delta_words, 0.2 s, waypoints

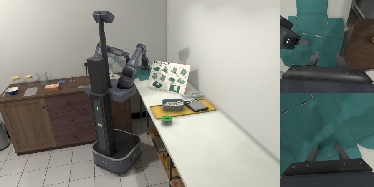R 30 917 2544, 4 92 39, 99 0 -11, 60. L -125 875 2528, 32 94 9, -91 34 -25, 54. Base. Camera 935, -2 43 90, 100 4 0

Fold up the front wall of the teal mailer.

R left 13 down 7 near 15 tipnear 1 open 1 L left 26 down 3 near 16 tipright 3 B500500500
